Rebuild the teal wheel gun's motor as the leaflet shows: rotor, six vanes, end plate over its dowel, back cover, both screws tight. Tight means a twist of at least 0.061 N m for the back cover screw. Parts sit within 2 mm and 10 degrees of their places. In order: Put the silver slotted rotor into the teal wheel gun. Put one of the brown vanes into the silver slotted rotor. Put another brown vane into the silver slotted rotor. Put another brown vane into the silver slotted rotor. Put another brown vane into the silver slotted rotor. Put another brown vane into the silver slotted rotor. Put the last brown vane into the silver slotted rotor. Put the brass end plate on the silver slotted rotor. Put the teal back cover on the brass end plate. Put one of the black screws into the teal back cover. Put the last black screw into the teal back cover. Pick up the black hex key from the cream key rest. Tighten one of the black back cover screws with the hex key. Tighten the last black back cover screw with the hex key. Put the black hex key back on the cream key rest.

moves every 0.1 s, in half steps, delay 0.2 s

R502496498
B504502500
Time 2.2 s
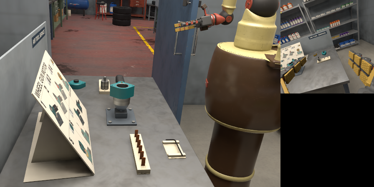C523 R553551619404524487493527596132e622432605

B512508500
B521513500
B526516500
B524515500
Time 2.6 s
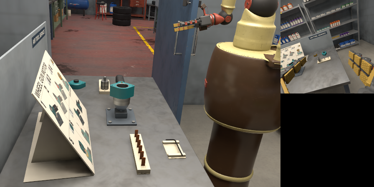C523 R549551617404523487493527596132e616432603

B515509500
hold
hold
hold
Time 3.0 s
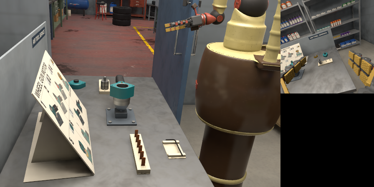C523 R538551612404524487494527596132e609432600

hold
hold
hold
hold
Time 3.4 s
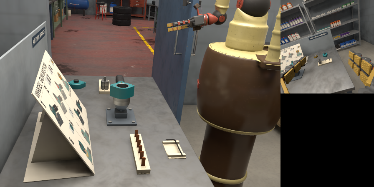C523 R541551613404524487493527596132e609432600

hold
hold
R493498491503488495460
R479498481508474487460
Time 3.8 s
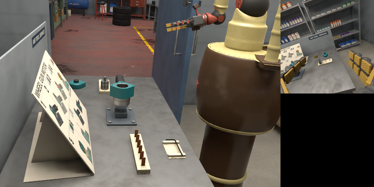C523 R540551613404524487494527596132e610432600

R466498473515460480460
R459498465520448473500
R456500462522440469460
R457500464522438469460
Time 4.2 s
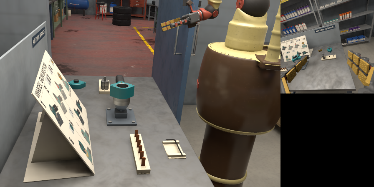C523 R535551609412536468474522594125e604428597

R457500466522436469460
R457502466524436470460
R455504464531438479460
R455506464537440489460
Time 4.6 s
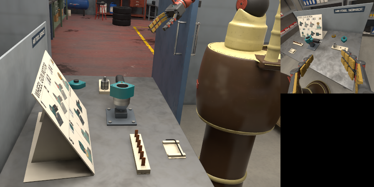C523 R524552602446560441437518576089e591423591

R457508464537440493469
R457508466537438493500
R455512468539438492500
R453514470540440494500
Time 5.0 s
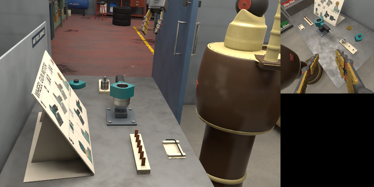C523 R514555594482580443410510543053e577421582

R451518469538440501500
R451520469535438507500
R453524466534438513500
R453526468533438518500
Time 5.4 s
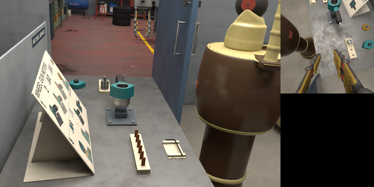C523 R501560587507595469400505494044e564422569

R453528468533436520500
R451530469533436520500
R451534469529438522500
R451534470525436523500
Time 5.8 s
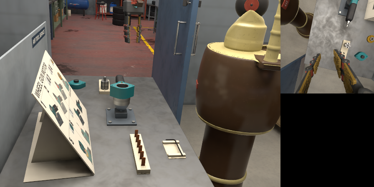C523 R490567581503600497414501449044e559422558

R451536471520434527500
R451538470512436531500
R460534475508444527500
R467528480505452522500
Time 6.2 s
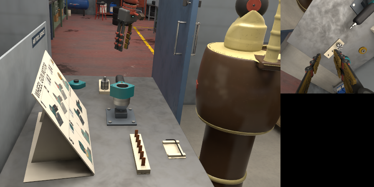C523 R479576574482598508449498414044e556425552

R471526482505458520500
R474526486505462520500
R478526489504464518500
R482524490504466518500
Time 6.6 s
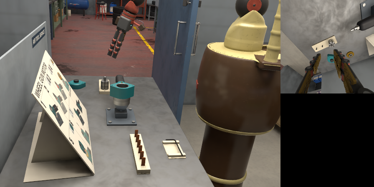C523 R471582569466594504480497402044e554430553

R484526490504468516500
R484536490504476512500
R485546494501486508500
R492548497
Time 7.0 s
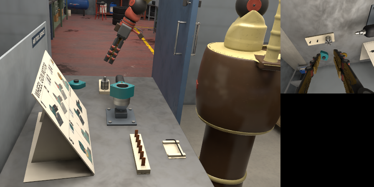C523 R467588566457590499502500400044e560440552

R498538502
R505518503
hold
R505494503500500502500
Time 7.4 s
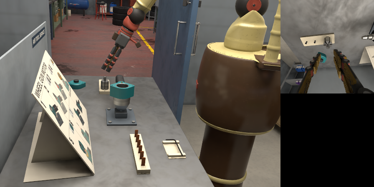C523 R465598565456590497506500400044e560453552

R504496501
R502500500500500498500
R498506500500500488500
R496512499501500480500
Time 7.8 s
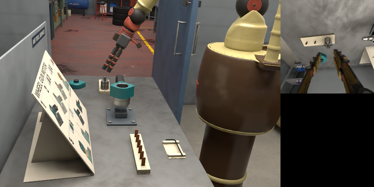C523 R465597566455590497506500400044e560453552

R494518497500500472500
R495522497501500467500
R498522498503500465500
R498520500503500465480
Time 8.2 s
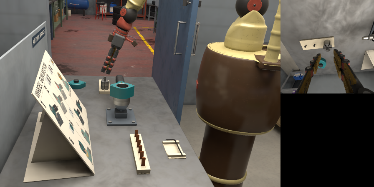C523 R463602565473596498507499400044e540446554

R498520500503500465500
R498524498504500471500
R498530500502500486500
R498526500
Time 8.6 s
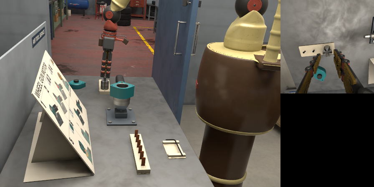C523 R462606565496600499507500400044e530451554

R502512502
hold
hold
R502498500500500500500
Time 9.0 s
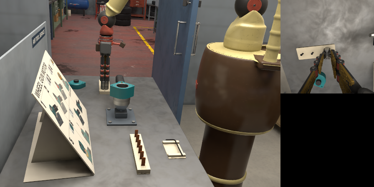C523 R462611565500600500507500400024e526457554

hold
hold
hold
hold
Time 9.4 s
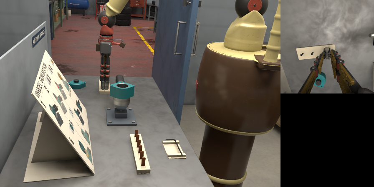C523 R462611564500600500507500400024e526457554

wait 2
R504494501
R504492501
R504494501
hold
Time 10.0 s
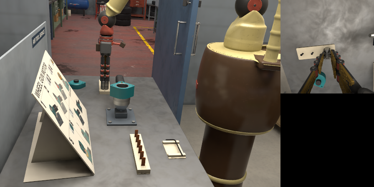C523 R462611564500600500507500400024e526457554

hold
R502496502500500500476
hold
hold
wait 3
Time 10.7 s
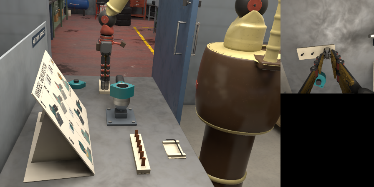C523 R462611565500600500507500400024e526456554

hold
hold
hold
hold
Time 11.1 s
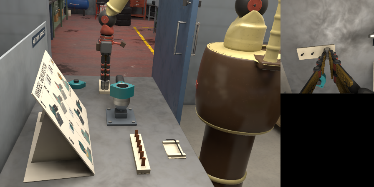C523 R462611564500600500507500400011e526456554

hold
R502486502
R502468502
R501446490
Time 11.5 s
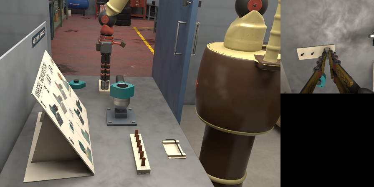C523 R462611564500600500507500400010e526456554

R502430471
R503428447
R497436424
R498448411
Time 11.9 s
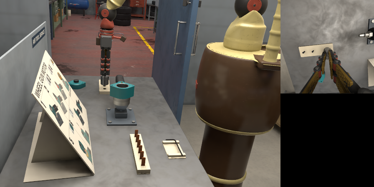C523 R462600561500600500507500400010e532447549

R495450408
R502450411
R510448412
R524450414
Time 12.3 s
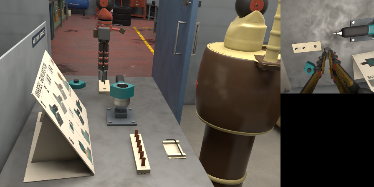C523 R461589541500600501507501400010e535441538

R532452415
R543456417
R550458422
R558462427
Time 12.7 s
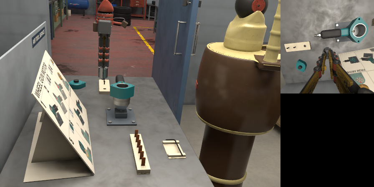C523 R466579522500600501507501400010e543433529

R565464428
R565468432
R562474437
R546494455
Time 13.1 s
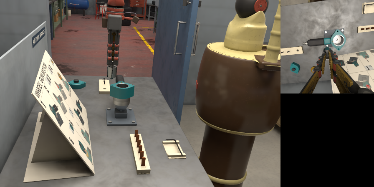C523 R476573507499600501507501400010e551428524

R525516478
R509520495
hold
R502496502
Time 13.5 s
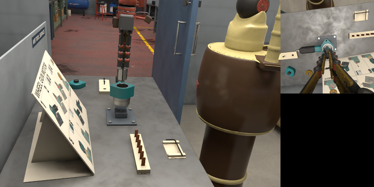C523 R486572497500600501507501400010e556425519

hold
hold
hold
hold
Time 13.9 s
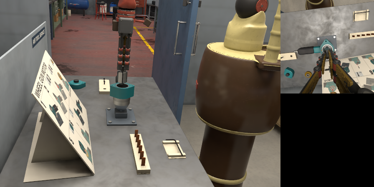C523 R486574497500600500507500400010e555426519

R503500504
R505502505498500500500
R505504505
R505504503
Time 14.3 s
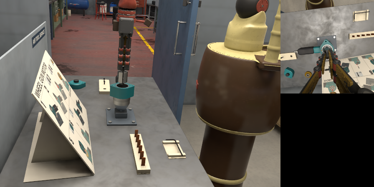C523 R486574497500600501507501400010e555426519

R504506501
R502506502
R502504502
R502504502
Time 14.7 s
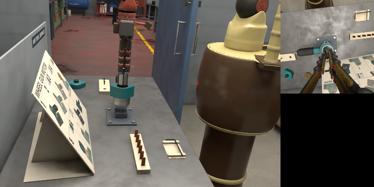C523 R487577497500600500507500400010e554427519

R502504502
R502506502
R504506501
R504506501
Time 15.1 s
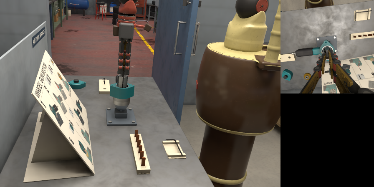C523 R486579497500600500507500400010e553429518

R502504502
R502504502
R503506504
R503506504
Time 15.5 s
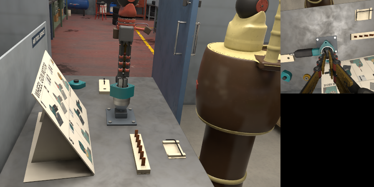C523 R487581497500600500507500400010e552430518

R502504502
R502504502
R503504504
R503504504
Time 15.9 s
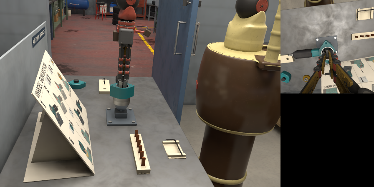C523 R487584497500600500507500400010e550431518

R502506502
R502506502
R502506502
R502504502
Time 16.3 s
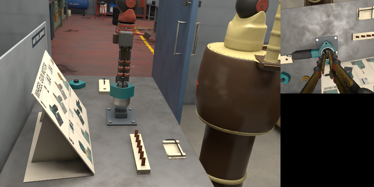C523 R487586497500600500507500400010e549432517

R502506502
R502504502
R502504502
R502504502
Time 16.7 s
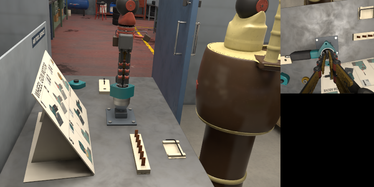C523 R487589497500600500507500400010e548434517

R502494502
hold
hold
hold
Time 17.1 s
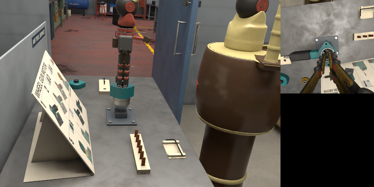C523 R486589497500600500507500400009e547434517

hold
hold
R504496501500500500514
R504496501500500500513
hold
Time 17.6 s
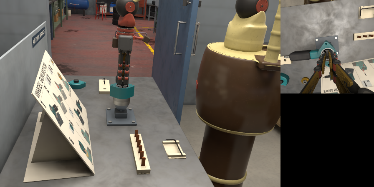C523 R486589497500600500507500400009e547434517

hold
hold
hold
R502496502
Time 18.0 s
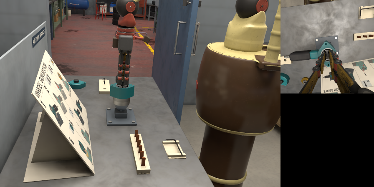C523 R487589497500600500507500400022e547434517

R502482502
R506466497500500502493
R516468469497498510500
R529486433497498519500
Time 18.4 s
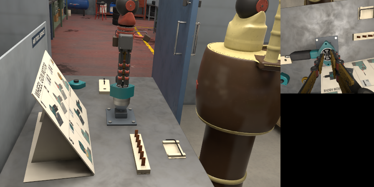C523 R487586497500600500507500400019e549432517

R538506414497496525500
R538518408498496529500
R533526417496496527500
R530532425495496525500
